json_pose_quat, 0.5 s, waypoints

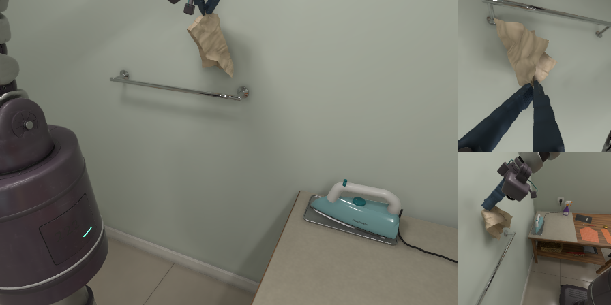R 145 668 1468, -29 78 -56, -94 -35 0, 1. Camera 689 -321 1599, -37 77 -52, 91 42 -2
{"arm": {"position": [0.145, 0.668, 1.468], "rotation": [0.268, -0.723, 0.505, 0.387], "gripper": 0.001}}

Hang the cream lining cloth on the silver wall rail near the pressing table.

{"arm": {"position": [0.075, 0.704, 1.450], "rotation": [0.237, -0.764, 0.437, 0.412], "gripper": 0.000}}
